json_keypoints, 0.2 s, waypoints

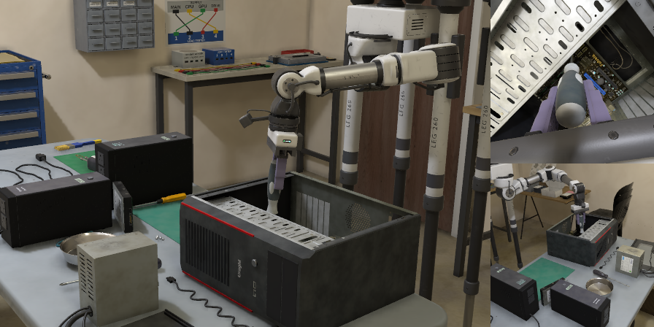R 733 141 232, 9 -2 -100, -56 -83 -3, 31. Base. Camera 1837 1256 731, -64 -71 -28, -75 67 1
{"arm": {"points": [721.8, 143.7, 351.1, 746.8, 162.2, 232.4, 718.3, 120.1, 230.8]}, "base": [0.0, 0.0, 0.000]}

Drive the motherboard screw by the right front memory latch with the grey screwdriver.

{"arm": {"points": [725.4, 145.6, 346.2, 753.9, 152.3, 228.0, 715.9, 135.5, 225.2]}, "base": [0.0, -0.1, 0.000]}
